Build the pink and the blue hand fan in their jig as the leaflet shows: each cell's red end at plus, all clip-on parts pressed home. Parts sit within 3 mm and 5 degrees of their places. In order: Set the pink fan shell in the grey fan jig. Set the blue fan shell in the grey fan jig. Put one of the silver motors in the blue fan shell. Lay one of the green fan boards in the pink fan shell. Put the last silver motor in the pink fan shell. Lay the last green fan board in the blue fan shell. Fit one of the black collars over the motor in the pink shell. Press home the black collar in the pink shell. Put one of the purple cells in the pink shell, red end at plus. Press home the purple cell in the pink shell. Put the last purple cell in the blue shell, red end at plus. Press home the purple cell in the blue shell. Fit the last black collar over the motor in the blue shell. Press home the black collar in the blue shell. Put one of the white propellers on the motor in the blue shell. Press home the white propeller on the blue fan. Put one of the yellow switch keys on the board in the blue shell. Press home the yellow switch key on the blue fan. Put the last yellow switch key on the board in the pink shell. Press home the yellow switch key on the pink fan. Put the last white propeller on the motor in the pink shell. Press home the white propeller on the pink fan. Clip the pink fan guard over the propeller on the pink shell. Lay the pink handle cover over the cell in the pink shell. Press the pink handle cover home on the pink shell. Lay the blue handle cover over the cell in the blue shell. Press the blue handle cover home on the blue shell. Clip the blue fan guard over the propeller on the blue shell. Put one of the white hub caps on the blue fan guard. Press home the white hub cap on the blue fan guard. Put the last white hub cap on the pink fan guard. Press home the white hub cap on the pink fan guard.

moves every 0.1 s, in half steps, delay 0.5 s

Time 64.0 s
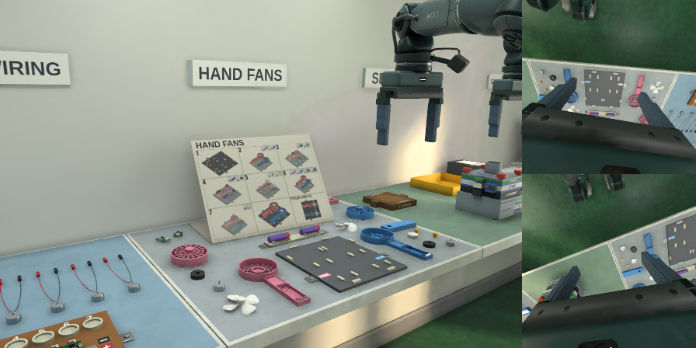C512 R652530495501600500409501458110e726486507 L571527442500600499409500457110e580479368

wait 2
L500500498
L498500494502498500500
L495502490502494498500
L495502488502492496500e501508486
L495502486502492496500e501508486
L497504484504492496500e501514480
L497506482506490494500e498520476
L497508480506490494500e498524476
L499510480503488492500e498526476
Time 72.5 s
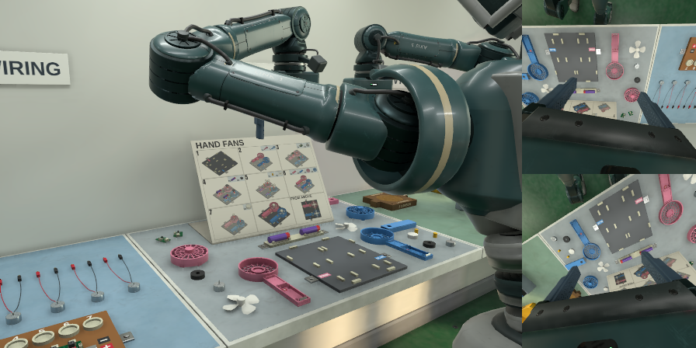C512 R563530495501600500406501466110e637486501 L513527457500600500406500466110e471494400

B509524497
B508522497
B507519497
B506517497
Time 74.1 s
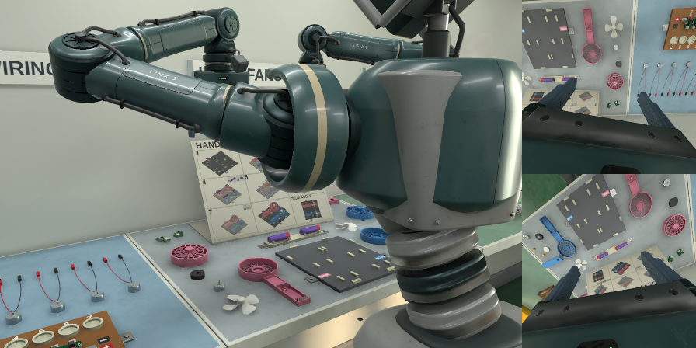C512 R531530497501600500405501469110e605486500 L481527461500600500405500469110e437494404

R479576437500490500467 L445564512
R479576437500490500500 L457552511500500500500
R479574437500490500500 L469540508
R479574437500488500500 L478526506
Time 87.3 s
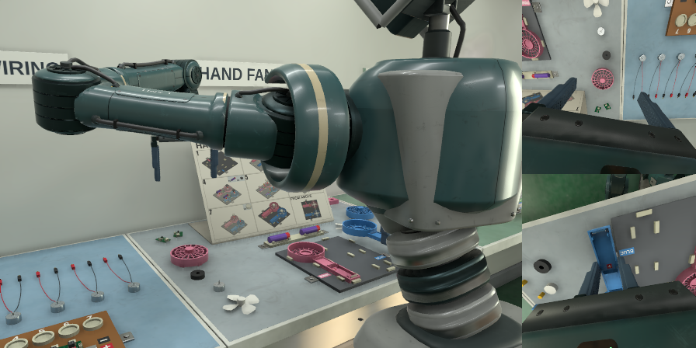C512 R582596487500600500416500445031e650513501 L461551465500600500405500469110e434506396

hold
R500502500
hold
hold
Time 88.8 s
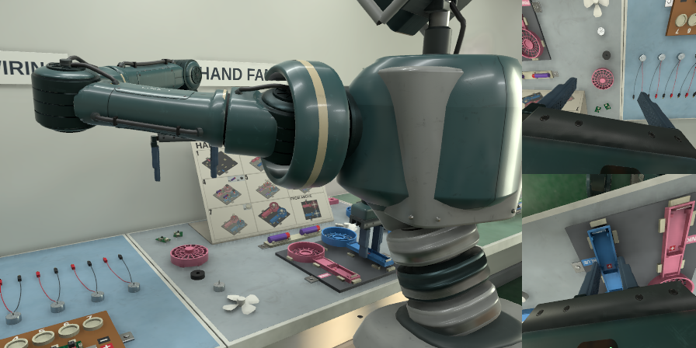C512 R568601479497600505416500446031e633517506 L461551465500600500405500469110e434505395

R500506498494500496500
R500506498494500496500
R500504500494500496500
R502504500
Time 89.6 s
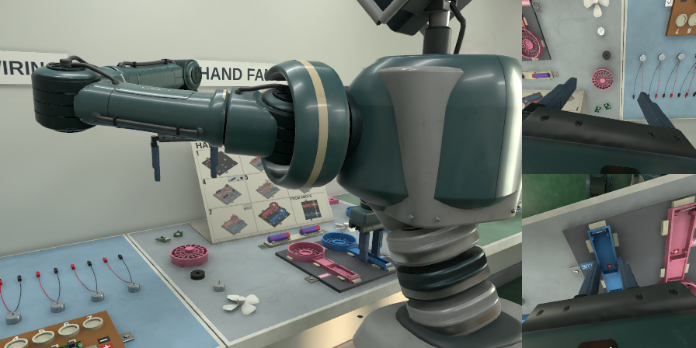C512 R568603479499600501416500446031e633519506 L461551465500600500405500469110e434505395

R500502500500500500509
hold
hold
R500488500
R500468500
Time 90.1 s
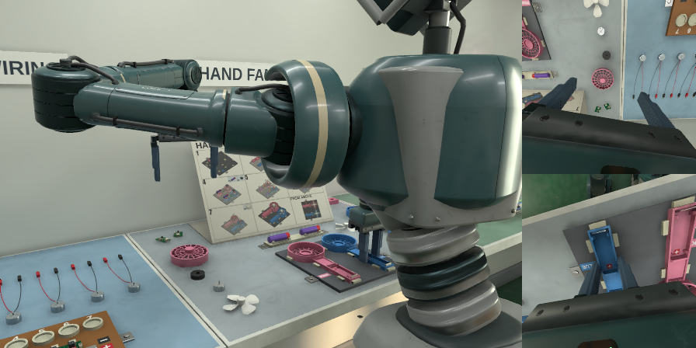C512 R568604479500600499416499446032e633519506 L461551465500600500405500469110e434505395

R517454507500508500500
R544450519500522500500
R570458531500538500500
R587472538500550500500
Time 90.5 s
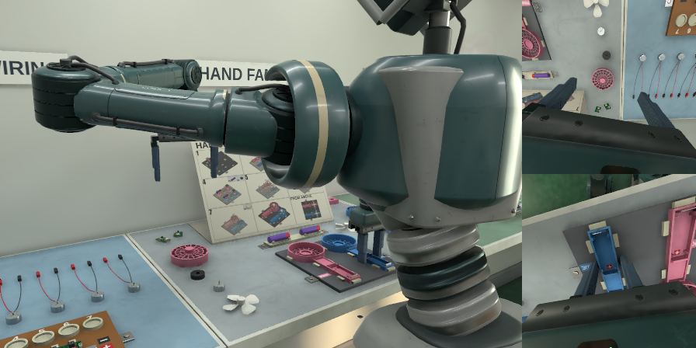C512 R569604479500600499416499446040e633519506 L461551465500600500405500469110e434505395

R593486541500558500500e610488446
R593494541500560498500e602494440
R591496539500562498500e593498435
R589498538500562500500e579500432
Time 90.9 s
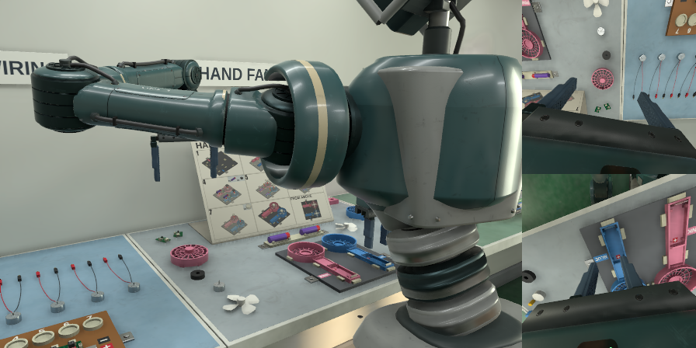C512 R575594482500600500411500455040e640514505 L461551465500600500405500469110e434505395

R591500537500564500500e575508426
R593502541500564500500e567510425
R593504541498558498500
R591506539500550498500
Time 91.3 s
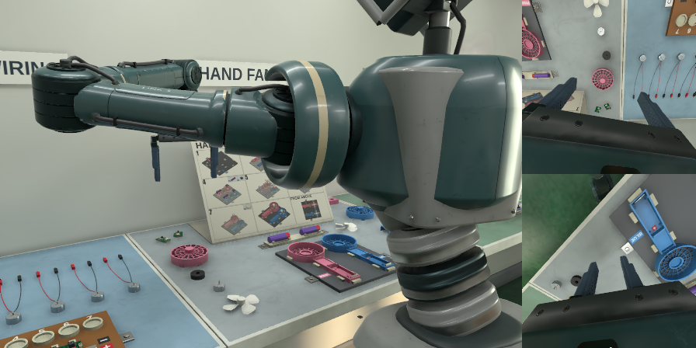C512 R594591491500600500400500497040e663511494 L461551465500600500405500469110e434505395

R581508534500540500500
R564510527500528500500
R544510519500516500500
R525510512
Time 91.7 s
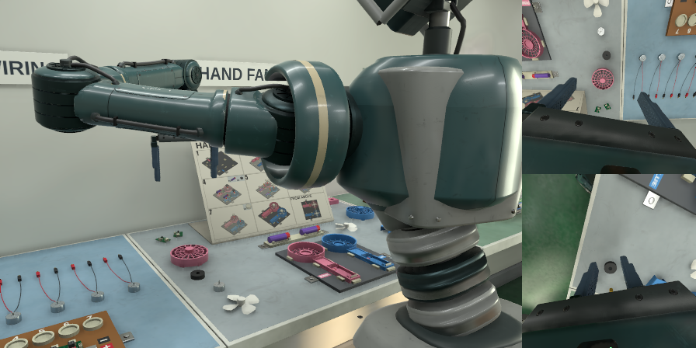C512 R613591500499600500410500543040e680512479 L461551465500600500405500469110e434505395

R510508505
R504506502
hold
hold
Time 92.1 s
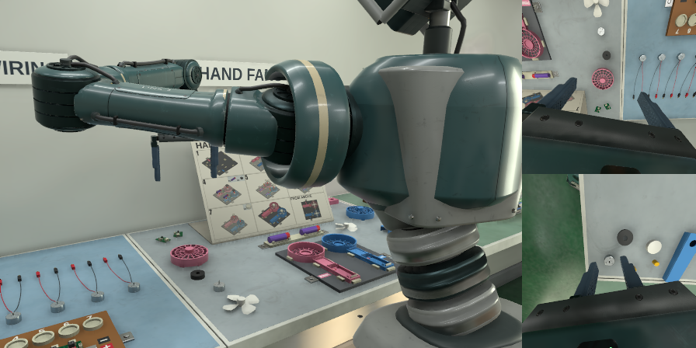C512 R629593507499600499424500565040e688514467 L461551465500600500405500469110e434505395

hold
hold
R498510502
R496524504
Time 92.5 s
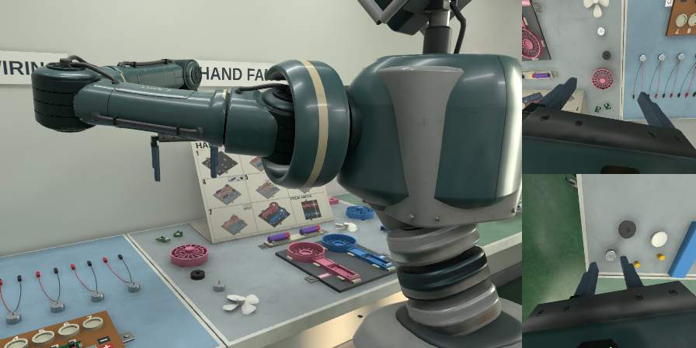C512 R631595508499600499425500566040e689515465 L461551465500600500405500469110e434505395

R498536504
R498540504
R498534502
R500522500
R500510500
R500504500
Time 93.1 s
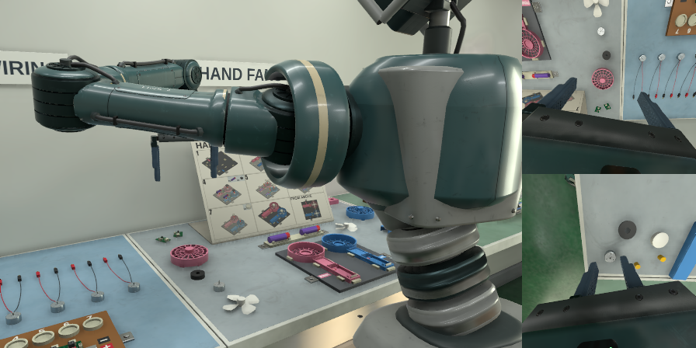C512 R631597508499600499425500566040e688515467 L461551465500600500405500469110e434505395

hold
hold
hold
R500500500500500500479
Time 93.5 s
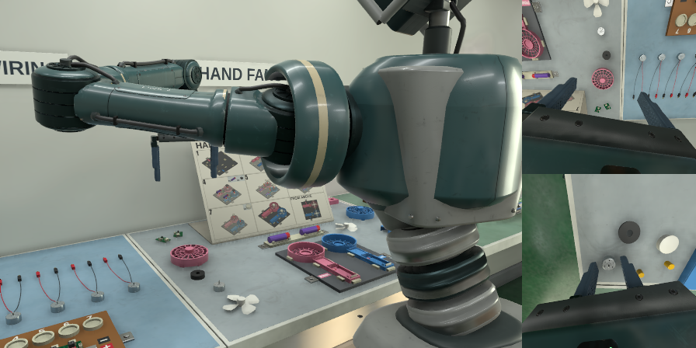C512 R631604509499600499425500566040e686516470 L461551465500600500405500469110e434505395

hold
hold
hold
hold
hold
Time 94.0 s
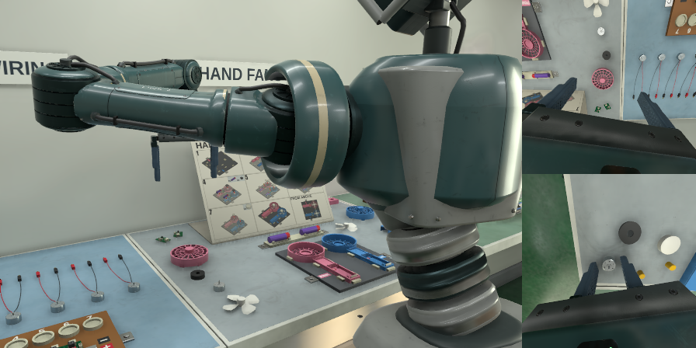C512 R631605509499600499425500566040e686516470 L461551465500600500405500469110e434505395

R498488500500498500496
R494470498500496500500
R472456498500492500500
R439452494500484500500
R413460494500476498500e462480559 Le500502500
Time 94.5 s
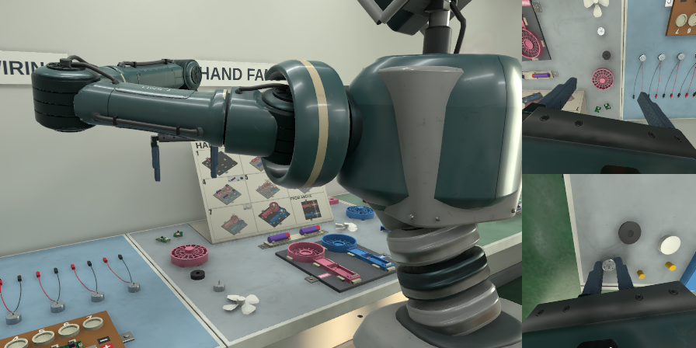C512 R631605509499600499425500566023e686516470 L461551465500600500405500469110e434505395

R397474494500470500500e442476578
R389486492500466500500e430484583
R385492490500462502500e418488582
R389498490500462502500e411494575
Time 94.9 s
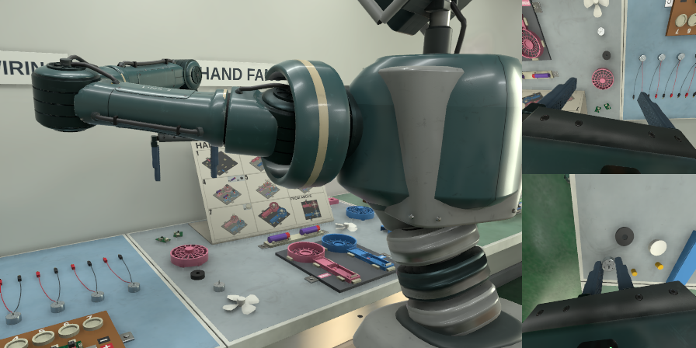C512 R627598508499600499422500563023e686515469 L461551465500600500405500469110e434505395

R387498492500462502500
R389500492500462500500
R387500490500464500500
R391504490500468502500
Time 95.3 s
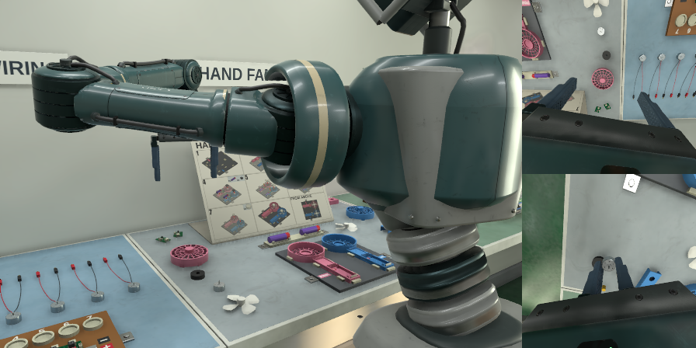C512 R605593506500600499410501543023e675511485 L461551465500600500405500469110e434505396

R395506492498472502500
R407506495498478502500e409502523
R427508495500484500500e425502514
R452510496
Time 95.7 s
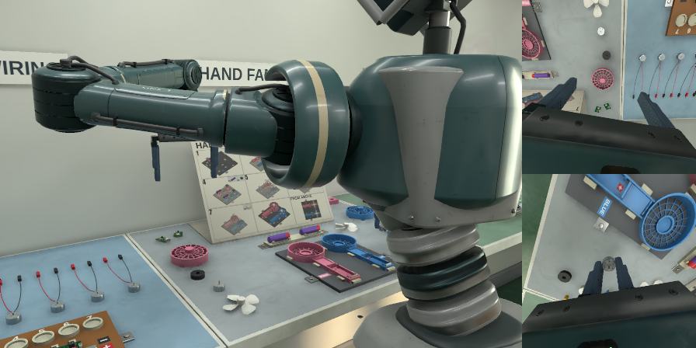C512 R581592504500600499401500515023e654511499 L461551465500600500405500469110e434505396

R474510498
R488508499500500502500
R496506500
hold
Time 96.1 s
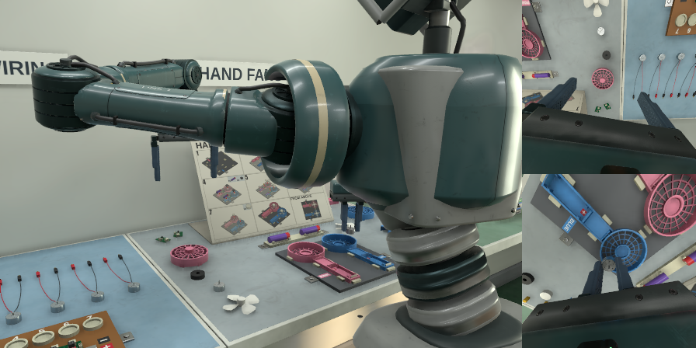C512 R561594502500600498400500497023e632512506 L461551465500600500405500469110e434505396

hold
R500500500
hold
hold
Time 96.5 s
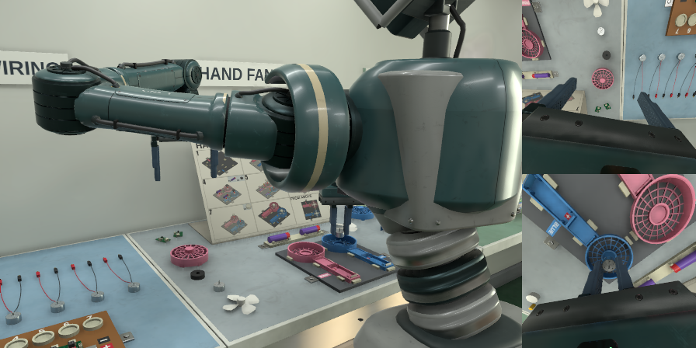C512 R554596501500600499400500494023e625514507 L461551465500600500405500469110e434506396

R500506500
R500514500
R500520500
R500522500
R500518500
R500512500
R500508500
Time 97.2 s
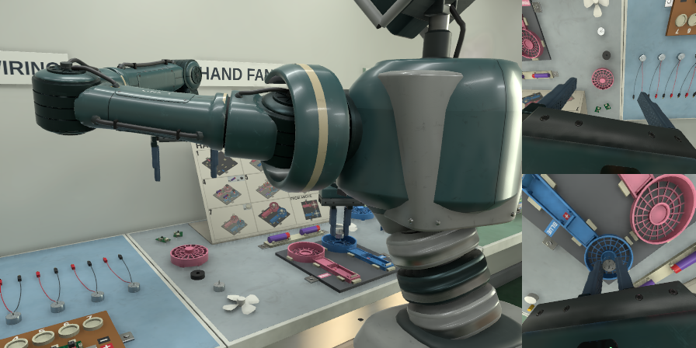C512 R554596501500600499400499494023e624514507 L461551465500600500405500469110e434506396

R500506500
hold
hold
hold
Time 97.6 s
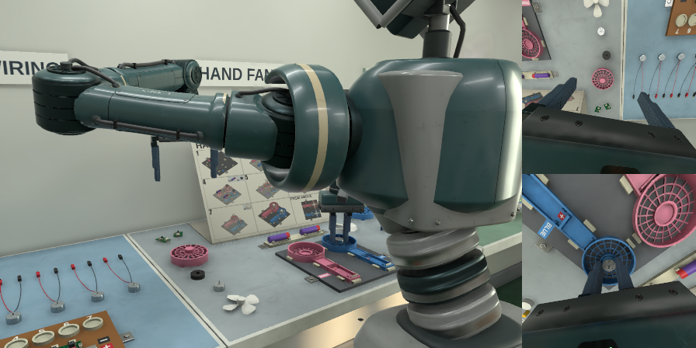C512 R554601501500600499400500494023e624517507 L461551465500600500405500469110e434506396

R500500500500500500510 L500500500500500500460
R500500500500500500509 L500500500500500500460
L500500500500500500460
L500500500500500500460
L500500500500500500460
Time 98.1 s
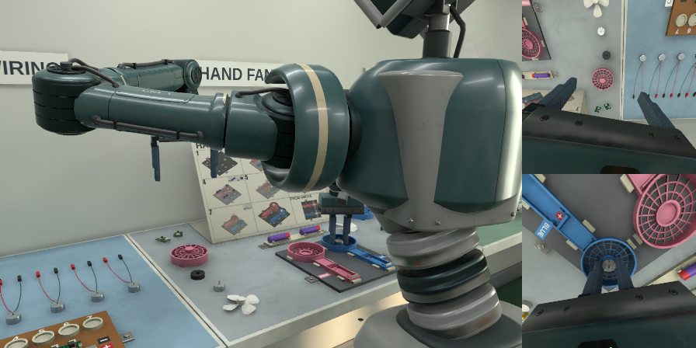C512 R554602501500600499400499494023e623517507 L461551465500600500405500469110e434506396

L500500500500500500460
L500500500500500500467
hold
hold
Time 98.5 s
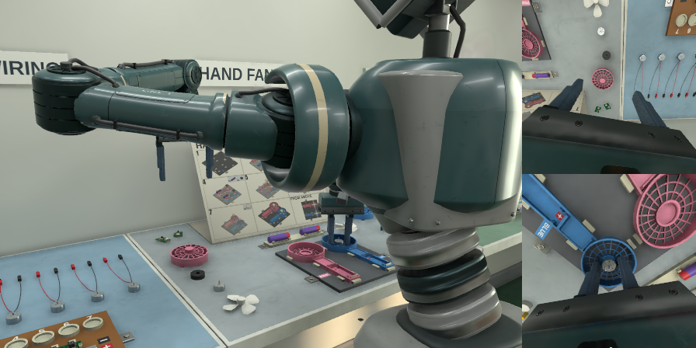C512 R554602501500600499400499494032e623517507 L461551465500600500405500469090e434506396

hold
hold
hold
R500488500 L497506508500498500500
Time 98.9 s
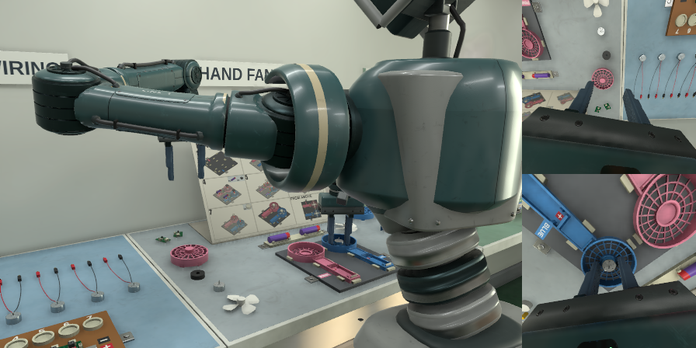C512 R554602501500600499400499494032e623517507 L461551465500600500405500469049e434506396

R500470500 L488518523500496500500
R500444500 L479534542500490500500
R500420500500496500500 L470550558500484500500
R502402500500494500500 L465560571500476500500
R508396501500492500500 L462564577500472500500
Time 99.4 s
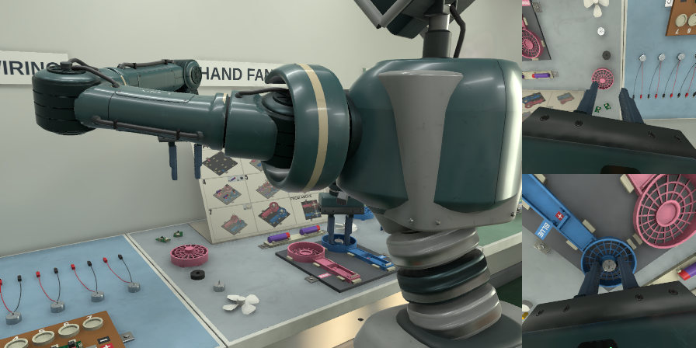C512 R554602501500600499400500494032e623517507 L461551465500600500405500469039e434506396

R518394503500492498500e525440488 L462566581500468500500
R533400506500492498500 L462566579500466500500e517512569
R547408509500490500500 L460566579502466500500e524510574
R565420511500490500500 L460566579502466502500e528520574
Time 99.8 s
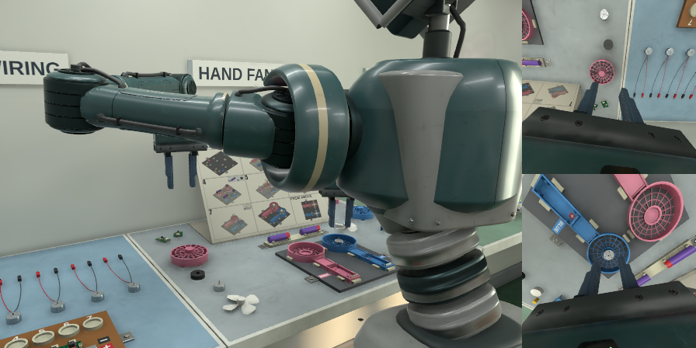C512 R554588501499600499400499492032e626511507 L456560475500600500408500460039e434507402

R581436516500490498500 L462564579502470502500e532534576
R594452519500488498500 L465564575502474500500e538536575
R602474519500490500500 L470560562502480500500e541532569
R606486520500490500500 L477550548500486502500e538534555
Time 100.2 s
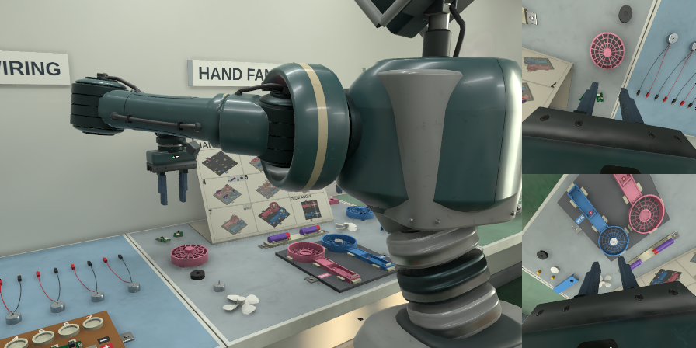C512 R559565503500600500401500486032e632499505 L447574491501600499420500440039e437509416

R608492522500490498500 L484536533502492502500e529524542
R608500520500492498500 L491526519502496500500e518518521
R604498520500492498500 L495512510
R594502517500494498500
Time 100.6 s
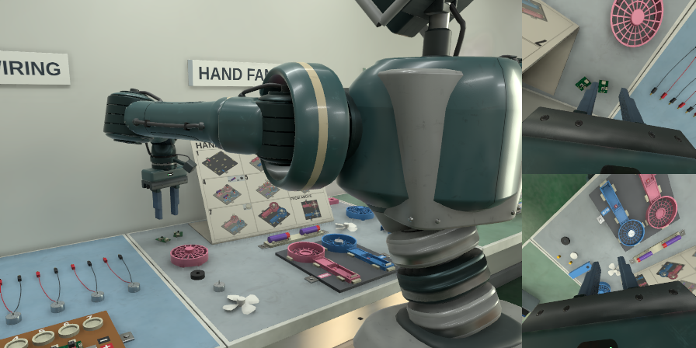C512 R577553506500600500402500478032e649495499 L438589507501600499435499424039e443515433

R577502516500496498500
R561500512
R545500509 L498500500
R529500506500500500500
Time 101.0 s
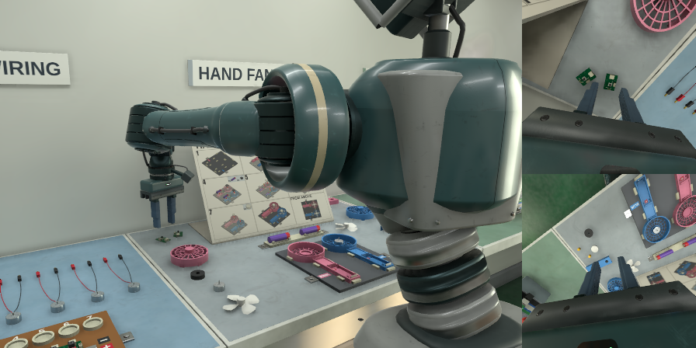C512 R600551511499600500404499472032e669499487 L435596513500600499439500421039e450520442

R514500503
hold
hold
R500500500
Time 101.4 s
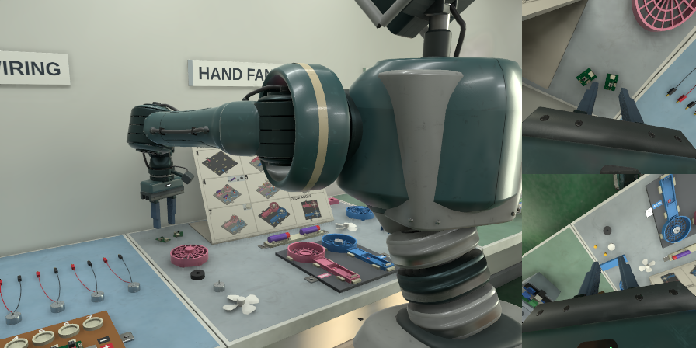C512 R615551515500600499405500469032e679505478 L435596513500600500439500421039e450521443

hold
L500504500
L498512498
L496522498500498500500
L496532498
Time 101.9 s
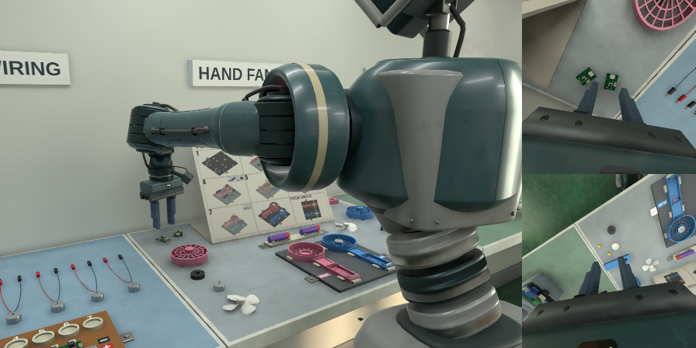C512 R618551515500600499405500469032e681506476 L435596513500600500439500421039e450521443

L498536498500498500500
L498536498
L500530500
L500520500
L500510500
